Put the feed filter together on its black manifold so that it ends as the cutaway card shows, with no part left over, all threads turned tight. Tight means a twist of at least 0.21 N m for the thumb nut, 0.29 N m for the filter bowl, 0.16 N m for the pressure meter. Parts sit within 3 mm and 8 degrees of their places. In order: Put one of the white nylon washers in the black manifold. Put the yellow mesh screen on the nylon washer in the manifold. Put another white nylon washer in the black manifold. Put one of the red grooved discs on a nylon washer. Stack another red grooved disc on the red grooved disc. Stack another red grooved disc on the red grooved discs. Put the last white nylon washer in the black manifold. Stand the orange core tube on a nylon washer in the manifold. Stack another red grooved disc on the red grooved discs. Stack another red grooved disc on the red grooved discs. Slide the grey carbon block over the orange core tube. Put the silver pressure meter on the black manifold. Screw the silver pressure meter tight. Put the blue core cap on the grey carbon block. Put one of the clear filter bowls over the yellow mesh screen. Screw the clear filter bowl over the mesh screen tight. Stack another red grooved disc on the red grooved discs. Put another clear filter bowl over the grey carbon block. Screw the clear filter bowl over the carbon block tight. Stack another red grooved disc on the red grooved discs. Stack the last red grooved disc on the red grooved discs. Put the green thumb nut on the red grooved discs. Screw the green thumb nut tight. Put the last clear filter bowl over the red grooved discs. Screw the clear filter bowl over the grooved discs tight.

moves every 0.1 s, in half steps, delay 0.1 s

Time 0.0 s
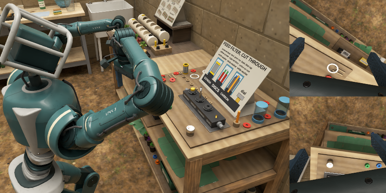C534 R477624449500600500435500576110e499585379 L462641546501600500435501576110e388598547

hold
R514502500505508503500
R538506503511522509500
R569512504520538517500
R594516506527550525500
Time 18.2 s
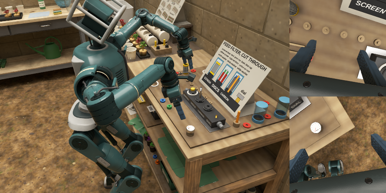C534 R530650450534594498497499400110e463604393 L558672600527596510536500407073e485609640

L494530617504488493500
L496532607503490495500e451548535
L495528585503492495500
L496520562502494497500
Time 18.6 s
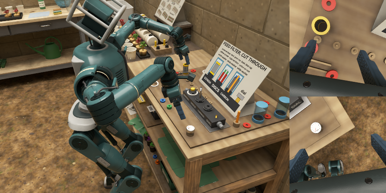C534 R530650450534594498497499400110e463604393 L557677621530594514543500410073e474619648

L499508531
hold
hold
hold
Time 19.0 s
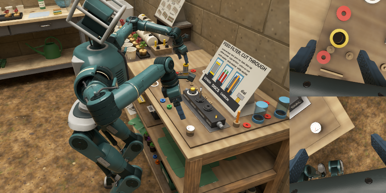C534 R530650450534594498497499400110e463604393 L557679626531594515544500410073e472620649

hold
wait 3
L506516502500500500480
L512532503
L513536506
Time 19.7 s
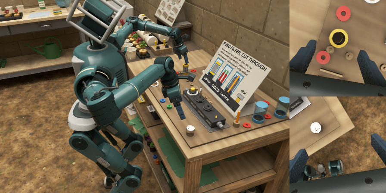C534 R530650450534594498497499400110e463604393 L558681626530594515544500410067e473620648

L510530506
L508526505
L508528503
L509528504
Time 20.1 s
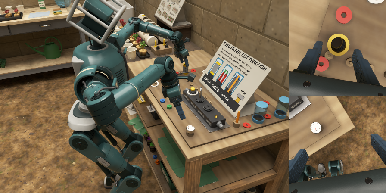C534 R530650450534594498497499400110e463604393 L560688628531594515544500410053e476621648

L507526504
L505514503
hold
L500500500
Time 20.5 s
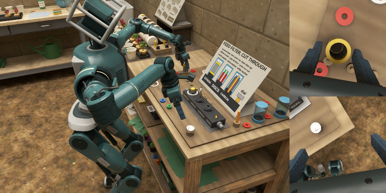C534 R530650450534594498497499400110e463604393 L561692628531594515544500410053e477622647

hold
hold
hold
L500500500498500499478
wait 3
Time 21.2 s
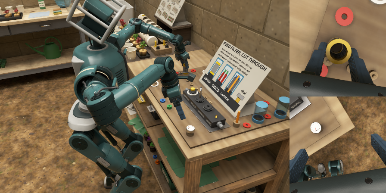C534 R530650450534594498497499400110e463604393 L561692628531594515544499410038e477622647

hold
hold
L500500500500500500493
L500500500500500500504
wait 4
L500480488
L501458472
L500442441e518472488
